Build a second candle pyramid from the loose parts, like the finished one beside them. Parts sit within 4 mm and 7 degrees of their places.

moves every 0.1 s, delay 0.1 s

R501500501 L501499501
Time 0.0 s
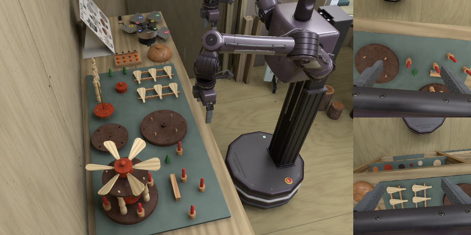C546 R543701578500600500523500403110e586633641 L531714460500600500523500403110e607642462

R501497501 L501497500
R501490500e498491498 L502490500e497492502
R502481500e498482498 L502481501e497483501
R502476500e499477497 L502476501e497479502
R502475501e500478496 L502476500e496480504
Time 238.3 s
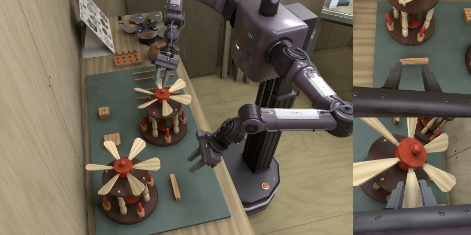C546 R486723509476572435417450475030e508664629 L517733411439579494490500600037e634676415

hold
hold
hold
hold
hold
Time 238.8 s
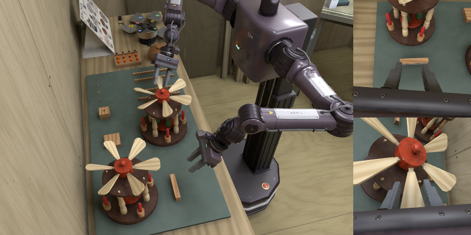C546 R486723509476572435417450475043e508664629 L517733411439579494490500600037e634676415

R506490502
R511480505500500500540
R510470515500501500540
R506463524500501500540
R503461528500500500540
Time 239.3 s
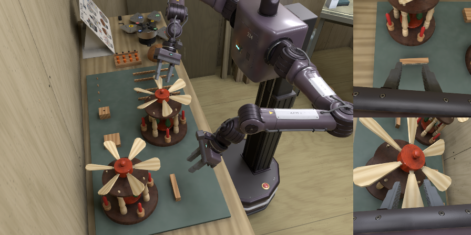C546 R489716512476572435417450475050e510661632 L517733410439579494490500600037e634676416

R502465528
R502472522
R501480515
R501489508
hold
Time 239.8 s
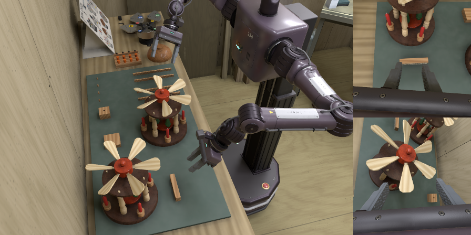C546 R490699524476572435417450475090e519659642 L517732411439579494491500600037e634676415

hold
hold
hold
hold
hold
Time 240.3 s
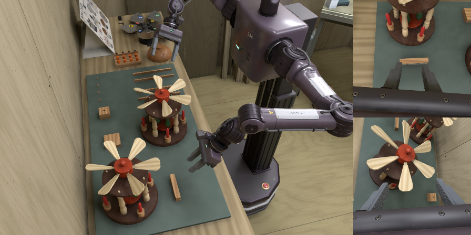C546 R490698524476572435417450475090e519659643 L517733411439579494490500600037e634676415

hold
hold
hold
hold
hold
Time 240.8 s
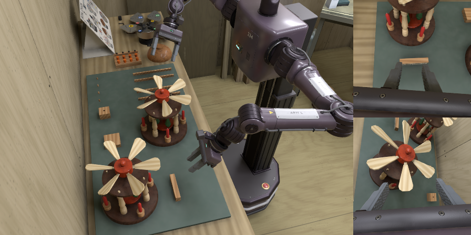C546 R490698524476572435417450475090e519659643 L517733411439579494490500600037e634676415

done
